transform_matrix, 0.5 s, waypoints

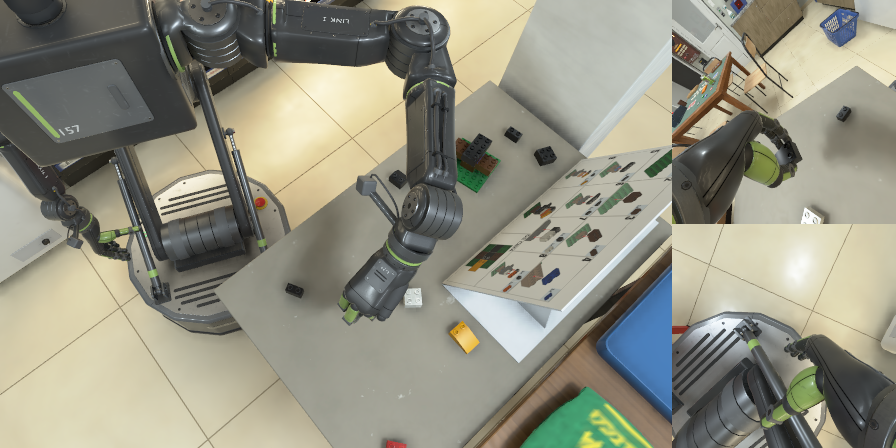R 8 -186 380, 2 78 -63, 27 -61 -74, 96, tips 15 -12 123, 21 106 124, 4 106 125, -13 107 122, -28 104 102. L 466 336 854, 2 0 -100, -48 88 -1, 26, tips 15 -26 124, 24 -67 125, 6 -67 125, -10 -43 56, -22 -42 51. Base. Camera 650 244 1624, -39 10 -92, 29 96 -2
right matrix: 0.962 0.274 0.017 0.008 0.160 -0.609 0.776 -0.186 0.223 -0.744 -0.630 0.380; gripper: 0.096; thumb: 0.015 -0.012 0.123; index: 0.021 0.106 0.124; middle: 0.004 0.106 0.125; ring: -0.013 0.107 0.122; little: -0.028 0.104 0.102
left matrix: -0.875 -0.483 0.017 0.466 -0.483 0.875 -0.003 0.336 -0.014 -0.011 -1.000 0.854; gripper: 0.026; thumb: 0.015 -0.026 0.124; index: 0.024 -0.067 0.125; middle: 0.006 -0.067 0.125; ring: -0.010 -0.043 0.056; little: -0.022 -0.042 0.051
base: 0.000 0.000 0.000

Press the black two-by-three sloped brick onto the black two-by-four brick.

right matrix: 0.962 0.273 0.016 0.008 0.160 -0.610 0.776 -0.187 0.222 -0.744 -0.630 0.380
left matrix: -0.470 -0.882 0.018 0.380 -0.882 0.471 0.006 0.451 -0.014 -0.013 -1.000 0.874; gripper: 0.012; thumb: 0.017 -0.047 0.117; index: 0.023 -0.057 0.122; middle: 0.005 -0.055 0.121; little: -0.021 -0.042 0.051
